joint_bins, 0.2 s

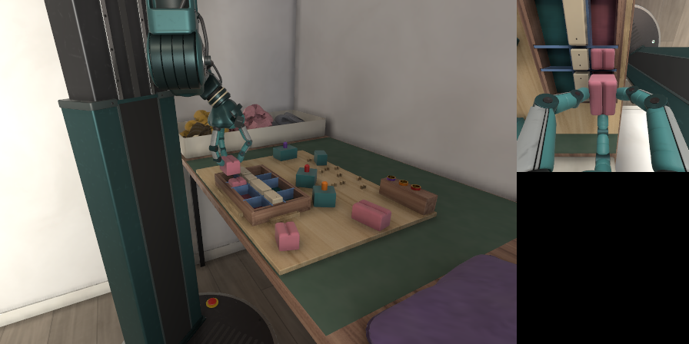R joints -123 -20 111 -40 -96 -84, 46 180 104, 0 0 -100, -91 -41 0, 45, tips 0 -31 152, 26 15 152, -26 15 152. Torso joints 825. Base. Camera 488 -470 374, -44 82 -37, 89 46 -2

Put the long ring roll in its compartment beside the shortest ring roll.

127 129 124 128 129 130 52 128 128 128 128 128 128 128 128 128 128 128 128 128
